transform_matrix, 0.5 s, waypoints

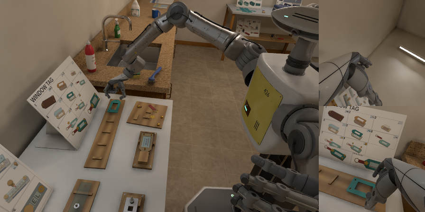R 723 -361 61, 3 39 -92, 100 -10 0, 33, tips 14 16 124, 16 84 126, 7 47 80, -11 43 71. L 341 427 492, 80 -60 3, -55 -75 -37, 104, tips 9 10 133, 25 -112 135, 7 -113 135, -11 -113 131. Base. Camera 508 642 765, -3 -80 -59, -100 -1 6
right matrix: 0.092 0.995 0.035 0.723 0.914 -0.098 0.393 -0.361 0.395 -0.005 -0.919 0.061; gripper: 0.033; thumb: 0.014 0.016 0.124; index: 0.016 0.084 0.126; middle: 0.007 0.047 0.080; ring: -0.011 0.043 0.071
left matrix: -0.247 -0.547 0.800 0.341 -0.276 -0.752 -0.599 0.427 0.929 -0.368 0.035 0.492; gripper: 0.104; thumb: 0.009 0.010 0.133; index: 0.025 -0.112 0.135; middle: 0.007 -0.113 0.135; ring: -0.011 -0.113 0.131
base: 0.000 0.000 0.000

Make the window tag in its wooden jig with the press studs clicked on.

right matrix: 0.093 0.994 0.053 0.723 0.914 -0.107 0.390 -0.341 0.394 0.012 -0.919 0.022
